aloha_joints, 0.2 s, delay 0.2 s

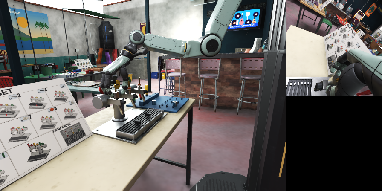R joints -22 17 86 16 -70 -26, 610 288 975, 0 0 -100, 68 73 0, 38, tips 20 28 148, 31 85 150, 8 85 150, -13 49 79. Torso joints 824. Base. Camera 261 948 1149, 31 -92 -25, -95 -31 -4
[-0.378, 0.300, 1.507, 0.284, -1.223, -0.459, 0.33, 0.020, 0.028, 0.148, 0.031, 0.085, 0.150, 0.008, 0.085, 0.150, -0.013, 0.049, 0.079, 0.824, 0.000, 0.000, 0.000]

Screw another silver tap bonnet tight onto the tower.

[-0.370, 0.315, 1.574, 0.264, -1.301, -0.429, 0.35, 0.019, 0.027, 0.148, 0.031, 0.086, 0.150, 0.008, 0.086, 0.150, -0.014, 0.049, 0.080, 0.824, 0.000, 0.000, 0.000]
